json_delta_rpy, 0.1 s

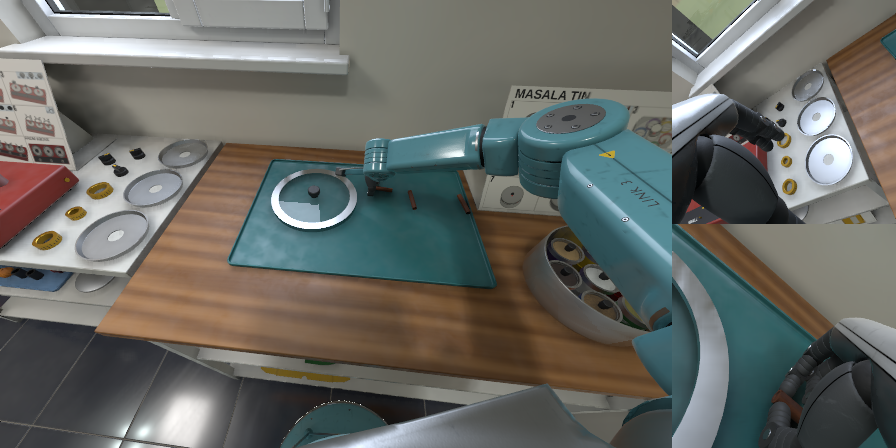R 673 -225 5, 5 -3 -100, 90 -43 6, 1, tips 17 35 106, 18 57 108, 6 44 66. L 387 415 398, 0 0 -100, -100 0 0, 96, tips 15 12 123, 21 -106 124, 4 -106 125. Base. Head -11 50. Camera 169 -15 494, 62 -13 -77, -20 -98 0

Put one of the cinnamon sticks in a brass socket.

{"right": {"position": {"x": 0.3, "y": 0.2, "z": 9.0}, "grip": 0.00, "index": {"index_x": 0.0, "index_y": -1.1, "index_z": 0.1}, "middle": {"middle_x": 0.0, "middle_y": 1.0, "middle_z": -0.4}}}
